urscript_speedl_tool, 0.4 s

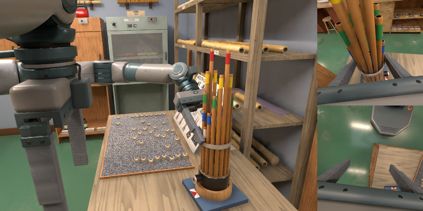R -140 211 278, 0 100 0, -14 0 99, 128. L 157 290 578, 32 58 -75, -92 0 -39, 90. Base. Camera 489, -1 31 95, 100 3 0

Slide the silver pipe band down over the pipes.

speedl(in_tool([0.000, 0.000, 0.000, 0.00, 0.00, 0.00]), a=5) # right
rq_move(0) # right
speedl(in_tool([-0.004, 0.001, 0.002, 0.00, 0.00, 0.00]), a=5) # left
rq_move(36) # left
set_base([0.000, 0.000, 0.000])
